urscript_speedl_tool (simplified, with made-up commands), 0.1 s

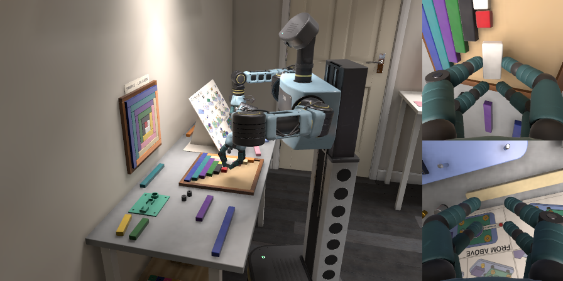R 135 582 1699, 1 100 0, -48 0 -88, 28, tips 19 -22 131, 19 22 131, -19 23 131, -19 -23 131. L 62 593 1197, -29 96 6, 92 29 -27, 19, tips 18 17 131, 19 -18 131, -19 -12 129, -19 13 129. Base. Camera 675, -1 38 92, 100 1 0

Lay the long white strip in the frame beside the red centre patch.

right: speedl(in_tool([0.000, 0.000, 0.000, 0.00, 0.00, 0.00]), a=5)
right: rq_move(190)
right: set_thumb([0.000, 0.000, 0.000])
right: set_index([0.000, 0.000, 0.000])
right: set_middle([0.000, 0.000, 0.000])
right: set_ring([0.000, 0.000, 0.000])
left: speedl(in_tool([0.091, 0.020, 0.065, 0.12, -0.02, -0.01]), a=5)
left: rq_move(244)
left: set_thumb([0.000, 0.000, 0.000])
left: set_index([0.000, 0.000, 0.000])
left: set_middle([0.000, 0.000, 0.000])
left: set_ring([0.000, 0.000, 0.000])
set_base([0.000, 0.000, 0.00])
